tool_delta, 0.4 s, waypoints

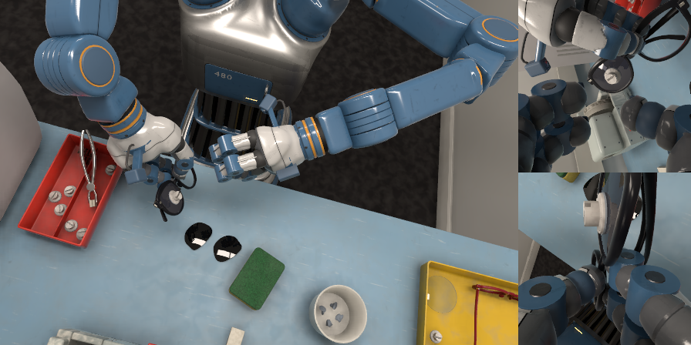R -59 580 227, 46 85 -25, -89 43 -18, 0, tips 0 -11 115, 15 9 120, -16 8 120. L 27 524 214, -89 36 -26, 33 93 15, 22, tips 0 23 108, 15 -21 109, -16 -22 109. Camera 719, 13 92 37, 99 -14 0

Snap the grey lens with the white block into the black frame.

R489517512520513550501t500511492i501491496m498487493 L485503409500500500501t500500500i500500500m500500500
